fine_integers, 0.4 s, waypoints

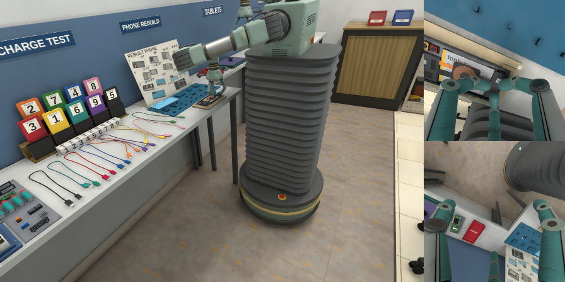R 377 -246 1083, 0 0 -100, 0 100 0, 142, tips 0 -82 147, 71 41 147, -71 41 147. L 370 150 818, 0 0 -100, 81 -59 0, 16, tips 0 16 133, 14 -8 133, -14 -8 133. Base. Camera -327 1200 1310, 49 -68 -54, -84 -54 -8
37691,-24644,108316,22,-31396,-57,14210,0,-8194,14658,7079,4073,14673,-7107,4071,14659,37005,15040,81828,-27999,-14198,30,1570,0,1625,13265,1363,-782,13277,-1355,-771,13273,0,0,0

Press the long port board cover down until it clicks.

37704,-24668,108230,81,-31407,-28,14210,0,-8156,14668,7065,4077,14680,-7093,4075,14667,37001,15052,83592,-27971,-14252,32,4119,0,2819,13293,2460,-1380,13271,-2473,-1374,13271,-57,0,0
